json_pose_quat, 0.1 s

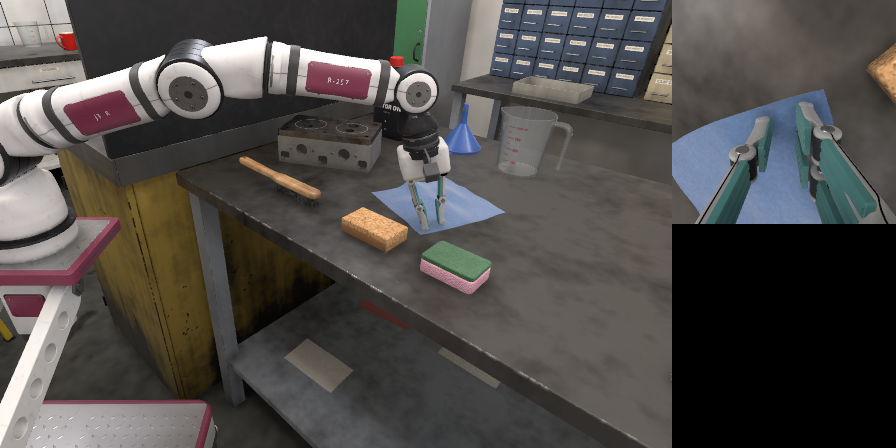R 309 -786 884, 1 -25 -97, 1 97 -25, 20. Camera -402 -585 1281, 86 -2 -50, -2 -100 1
{"arm": {"position": [0.309, -0.786, 0.884], "rotation": [0.004, 0.003, 0.992, -0.125], "gripper": 0.020}}

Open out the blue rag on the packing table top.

{"arm": {"position": [0.308, -0.785, 0.882], "rotation": [0.003, 0.002, 0.992, -0.125]}}
